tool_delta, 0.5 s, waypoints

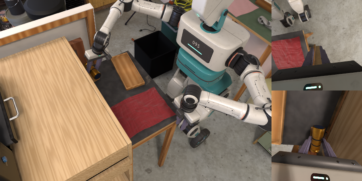R -256 992 883, -32 95 1, -76 -25 -61, 48. L 224 957 494, 0 100 0, 49 0 -87, 26. Base. Camera 1064, 0 81 59, 100 -1 0

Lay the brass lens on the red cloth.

R669458437515499505480 L500501500500500500500 B500500500
